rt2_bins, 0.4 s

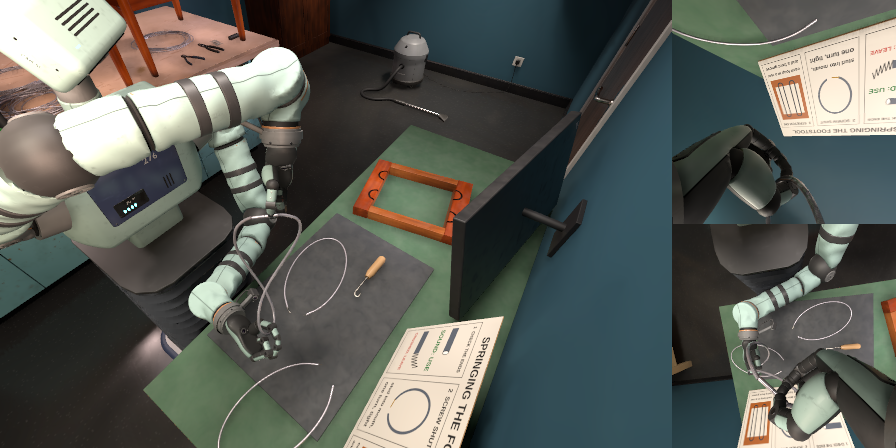R 447 38 457, 50 -76 -42, -25 34 -91, 0, tips 15 32 91, 16 42 92, 6 38 52. L 511 -55 249, 73 36 57, -65 60 46, 0, tips 15 -34 90, 17 -40 91, 5 -38 53. Base. Camera 720 -182 834, -37 54 -76, 82 58 1

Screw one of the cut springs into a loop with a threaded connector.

0 132 122 130 134 124 112 254 128 128 128 128 128 128 128 128 128 127 143 119 145 129 148 255 128 128 128 128 128 128 128 128 128 128 128 128
